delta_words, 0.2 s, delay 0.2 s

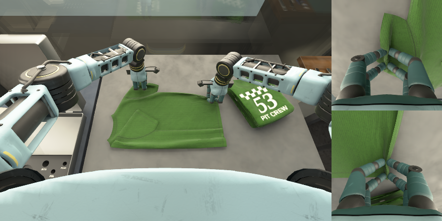R 218 645 377, 0 100 0, 0 0 100, 1, tips 18 -10 129, 19 7 127, -19 8 128, -19 -9 128. L -118 646 446, 0 100 0, 0 0 -100, 0, tips 19 9 128, 19 -7 127, -19 -8 128, -19 9 128. Base. Head 0 64. Camera 659, 0 90 43, 100 0 0

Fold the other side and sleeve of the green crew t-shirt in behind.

R right 1 down 3 near 4 tipaway 0 close 1t500514493i500480489m500478488r500522488 L left 1 down 3 near 4 tipaway 0 close 1t500485493i500521489m500523487r500477487 B500500500
